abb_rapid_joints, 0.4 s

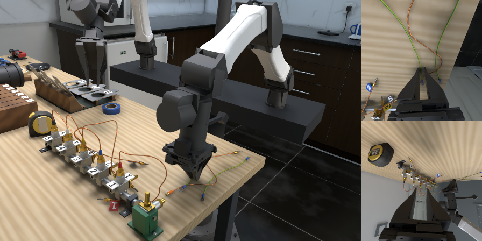R joints 19 19 103 9 70 -17, 512 -91 142, 55 56 -62, -72 70 -1, 25. L joints 1 54 63 56 91 6, 526 289 13, 13 1 -99, -9 100 0, 13. Camera 1013 584 419, -74 -52 -43, -60 80 6
T_ROB_R: MoveAbsJ [19.5,18.8,103.3,9.1,69.6,-17.3], vmax, fine, tool0;
T_ROB_R: g_MoveTo 24.8;
T_ROB_L: MoveAbsJ [1.0,53.5,63.2,55.8,90.8,5.9], vmax, fine, tool0;
T_ROB_L: g_MoveTo 13.0;

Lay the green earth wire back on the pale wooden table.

T_ROB_L: MoveAbsJ [1.0,53.4,63.4,55.7,90.7,5.7], vmax, fine, tool0;
T_ROB_L: g_MoveTo 0.0;
